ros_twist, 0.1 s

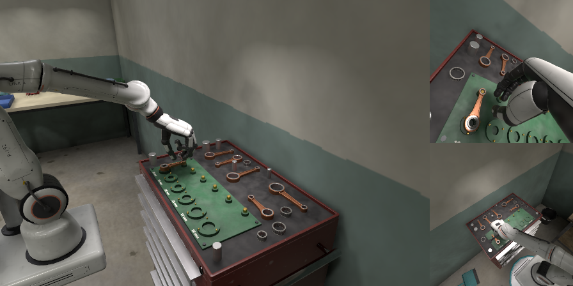R 522 82 85, 0 2 -100, 99 -16 -1, 19, tips 22 47 176, 33 87 178, 9 88 178, -14 57 93, -30 56 84. Base. Camera 197 -810 562, 44 80 -41, 87 -48 -1

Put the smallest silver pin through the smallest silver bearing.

twist: {linear: {x: 0.188, y: -0.131, z: 0.000}, angular: {x: 0.02, y: 0.00, z: -0.62}}
gripper: {position: 0.019}
thumb: {thumb_x: 0.000, thumb_y: 0.000, thumb_z: 0.000}
index: {index_x: 0.000, index_y: 0.000, index_z: 0.000}
middle: {middle_x: 0.000, middle_y: 0.000, middle_z: 0.000}
ring: {ring_x: 0.000, ring_y: 0.000, ring_z: 0.000}
little: {little_x: 0.000, little_y: 0.000, little_z: 0.000}
cmd_vel: {linear: {x: 0.000, y: 0.000}, angular: {z: 0.00}}
